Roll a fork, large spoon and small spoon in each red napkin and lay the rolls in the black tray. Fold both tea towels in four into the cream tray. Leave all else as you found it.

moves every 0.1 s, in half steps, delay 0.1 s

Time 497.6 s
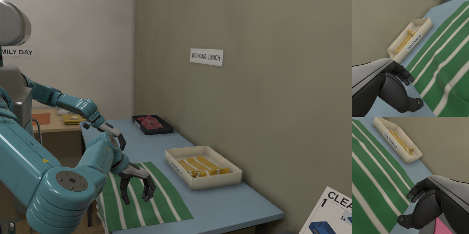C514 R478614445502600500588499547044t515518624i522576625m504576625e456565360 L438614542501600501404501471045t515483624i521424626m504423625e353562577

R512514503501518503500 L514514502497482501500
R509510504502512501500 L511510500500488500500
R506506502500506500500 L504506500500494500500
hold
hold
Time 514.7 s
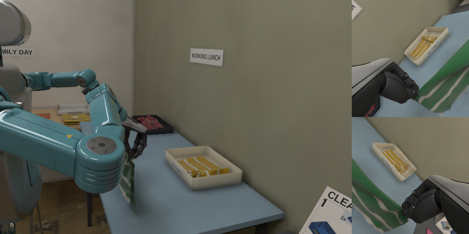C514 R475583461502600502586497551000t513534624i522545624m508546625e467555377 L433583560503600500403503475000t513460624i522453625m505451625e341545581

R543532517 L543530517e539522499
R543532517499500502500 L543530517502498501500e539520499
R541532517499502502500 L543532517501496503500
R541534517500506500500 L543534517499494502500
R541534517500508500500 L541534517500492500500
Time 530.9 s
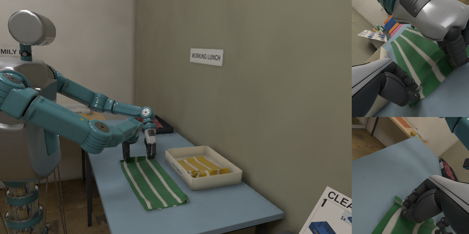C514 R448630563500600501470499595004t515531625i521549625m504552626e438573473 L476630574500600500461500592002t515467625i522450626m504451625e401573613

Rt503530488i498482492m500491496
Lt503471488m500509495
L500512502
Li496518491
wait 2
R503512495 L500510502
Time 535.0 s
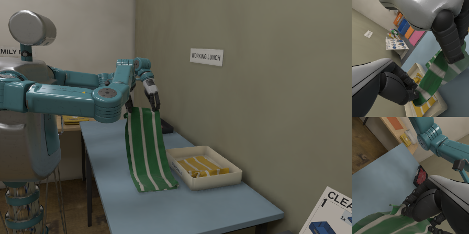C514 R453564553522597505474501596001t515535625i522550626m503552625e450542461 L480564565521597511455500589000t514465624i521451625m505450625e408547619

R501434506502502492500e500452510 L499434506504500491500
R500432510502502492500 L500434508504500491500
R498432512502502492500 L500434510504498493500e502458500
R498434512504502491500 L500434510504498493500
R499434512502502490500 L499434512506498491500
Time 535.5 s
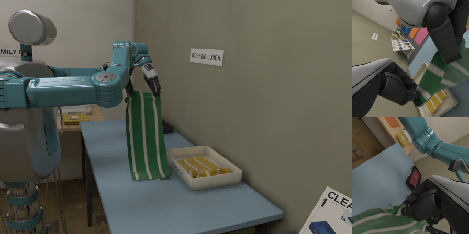C514 R453544556530595506476501597001t515535625i522550626m503552625e450528466 L480544567530594515454500589000t514465624i521451625m505450625e409535619

R499434514502502492500 L499434514506498491500
R499434516502502492500t503529488 L501434516504498491500
R499434516502502492500 L501434516504498491500
R501434516502502490500 L501436516506500491500
R501436516502502490500m502491495 L501436516506500491500
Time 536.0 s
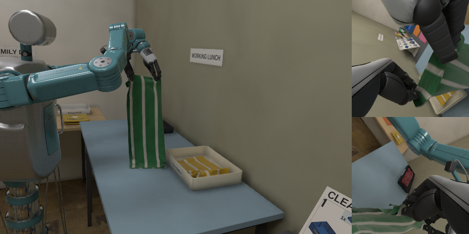C514 R453529559536593507478501597001t515535625i522550626m503553625e447519471 L480528571536591519453500588000t514465624i521451625m505450625e409528618

R500436518504502491500 L503436517504498491500
R502436521504502491500 L504436519504498491500
R503436523502502490500m500491495e470444524 L506438522504500491500
R505438526502504492500e463434521 L507438526504500493500
R506440528502504492500e457432520 L508440528504500493500
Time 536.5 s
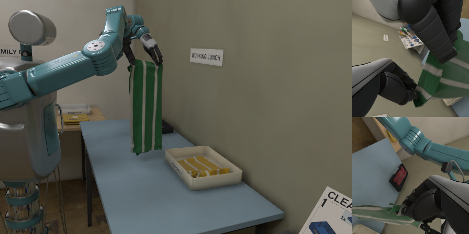C514 R454512565543590508480501598001t515536625i522550626m505553625e441507477 L482511576543587523453500588000t514465625i521451625m505450625e409518615

R507448526502502492500e457442520 L509448524506500493500
R508456522502502492500e461456518 L508460520506500493500
R507468516501502494500e470470516 L506472518
R503476513e476480515 L505478513501500496500
R501488506501500496500 L503488507
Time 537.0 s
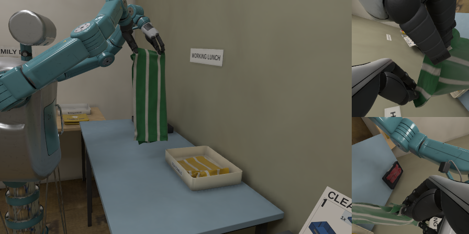C514 R456500571548587508482501598001t515536625i522550626m505553626e430492484 L483499582547584525453500588000t514465625i521451625m505450625e408509612

R500496502
hold
hold
hold
hold
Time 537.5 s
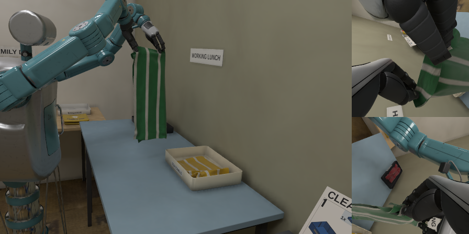C514 R456499571549587508482501598001t515536625i522550626m505553626e430492484 L483499582548584525453500588000t514465625i521451625m505450625e408509612

L502502500
hold
hold
hold
hold
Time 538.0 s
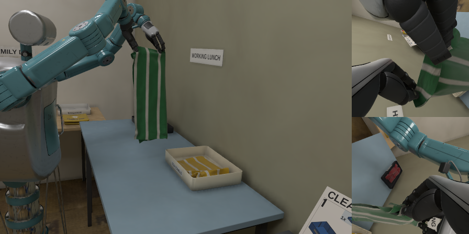C514 R456499571549587508482501598001t515536625i522550626m505553626e430492484 L484499582548584525453500588000t514465625i521451625m505450625e408509612

hold
hold
hold
hold
hold
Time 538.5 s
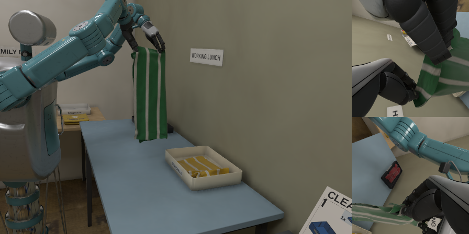C514 R456499571549587508482501598001t515536625i522550626m505553626e430492484 L484499582548584525453500588000t514465625i521451625m505450625e408509612

hold
hold
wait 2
B502498500
B511493500
B524486501
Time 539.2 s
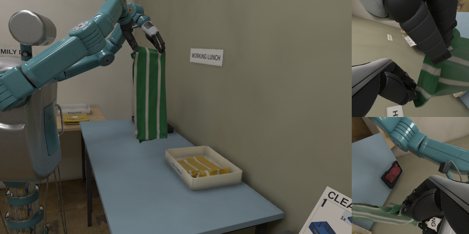C514 R457499571550586508482501598001t515536625i522550626m505553626e430492484 L484498582548584525453500588000t514465625i521451625m505450625e409509612

B536479501
B544473501
B548471501
B547472501
B543474500
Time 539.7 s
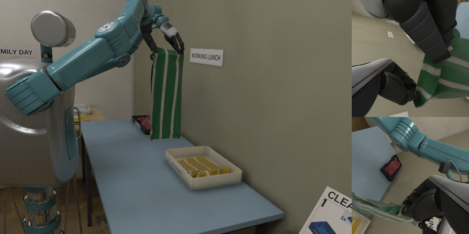C514 R481499563549587508481501598001t515536625i522550626m505553626e452492476 L509499574548584526452500588000t514465625i521451625m505450625e430509604

B535479500
B524485501
R494498501500500500500 B512493501
R491498502
hold
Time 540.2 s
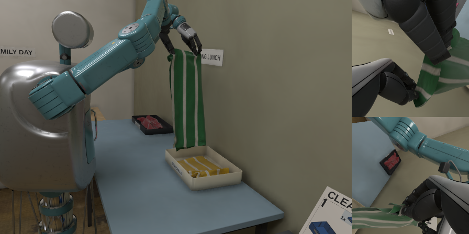C514 R498499558549587509481501598001t515536625i522550626m505553626e471492470 L525499569547584526452500588000t514465625i521451625m505450625e449509598

hold
hold
hold
hold
hold
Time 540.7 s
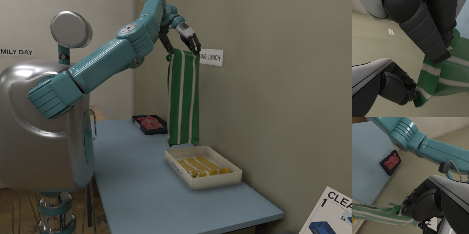C514 R497499558549587509481501598001t515536625i522550626m505553626e470492471 L524499569548584526452500588000t514465625i521451625m505450625e448509598

hold
hold
R500500500 L500500500
hold
hold
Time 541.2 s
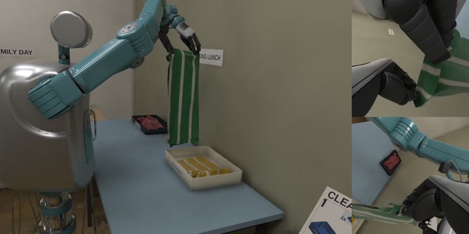C514 R497499558549587509481501598001t515536625i522550626m505553626e470492471 L524498569548584526452500588000t514465625i521451625m505450625e448509598

R502500500 L504502501
R506500501 L507502504
R509502506500500498500e495496503 L510502508500498500500
R512502509501498496500e493494503 L514500511500498498500
R516500510501498496500e492496509 L517502514502496498500
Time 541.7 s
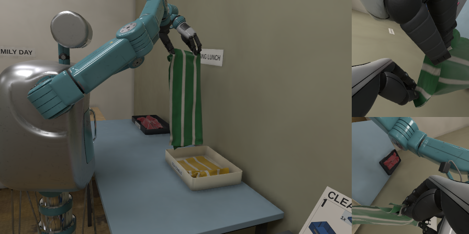C514 R499499559550586509481501598001t515536625i522550626m505553626e469491471 L525499571548584526451500587000t514465625i521451625m505450625e449508598

R522500513501498496500e489498514 L521502517502496498500
R523502515501498494500e490500516 L522504519503496497500
R523502515501498494500e490502516 L522504521501494496500
R521504517503498495500e492502519 L520506521501494496500
R523504517503498495500e490504518 L520508521502494498500
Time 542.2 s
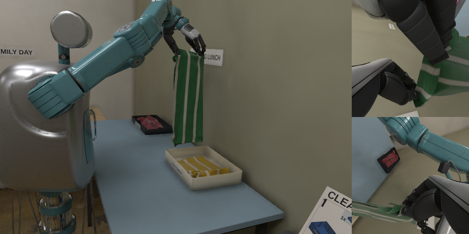C514 R504500563553584511479501598001t515536625i522550626m505553626e467491475 L530499575548583529448500585000t514465625i521451625m505450625e449508597

R519508516e492506519 L518510522502496498500
R517512516500500498500e491506521 L516512522500496500500
R513518517500502498500 L514520521
R513522515 L512524519500496500500
R510526510500502500500 L509526516500496502500
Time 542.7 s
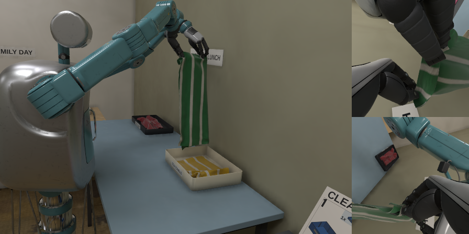C514 R509504568555583512479500598001t515536625i522550626m505553626e465494481 L534503581547582531444500583000t514465625i521451625m505450625e450509597

R507526508 L505528513
R503528507500502500500 L502528511498498502500
R501530504500502502500 L502530509497498503500
R502526502 L503528507497500503500
R502522500500502500500 L501524504
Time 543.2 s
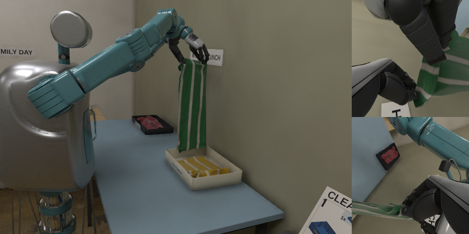C514 R510510569554584511481500598001t515536625i522550626m505553626e468496480 L535510584544584531443500582000t514465625i521451625m505450625e449513599

R500518500500502500500 L500520502
R498512500 L500514502500500502500
R498508500 L500510500
hold
hold
